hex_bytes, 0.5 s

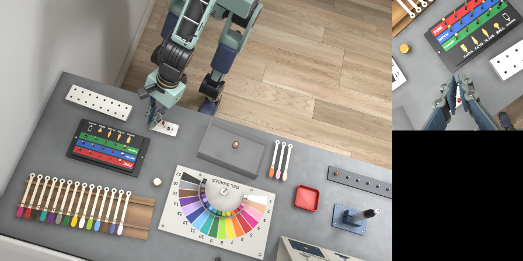R -15 1067 452, -22 94 -26, -79 -1 61, 7. Base. Camera 1161, 11 92 37, 99 -11 0

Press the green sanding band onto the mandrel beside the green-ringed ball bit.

BB9BA292D8E77F858CFFF800800800
